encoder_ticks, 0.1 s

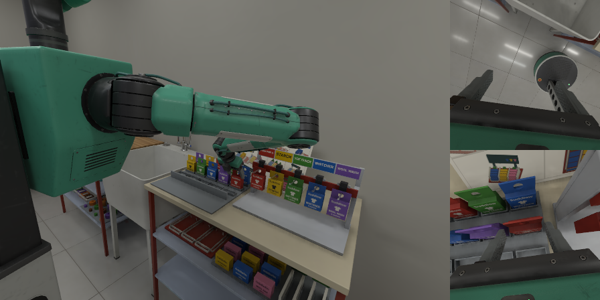R joints 81 57 -107 114 -143 65 89, 608 -306 94, 56 -13 -82, -23 -97 0, 70. L joints 110 90 -86 117 102 -111 29, 401 502 375, 0 0 -100, 0 -100 0, 110. Torso joints 737. Base. Camera -276 -592 481, 89 35 -28, 38 -92 6
2975,2691,831,3346,426,2784,3064,70,3301,3073,1071,3376,3204,780,2376,110,737,0,0,2048

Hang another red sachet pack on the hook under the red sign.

2958,2680,831,3314,416,2764,3063,70,3301,3074,1071,3377,3204,780,2376,110,737,0,0,2048
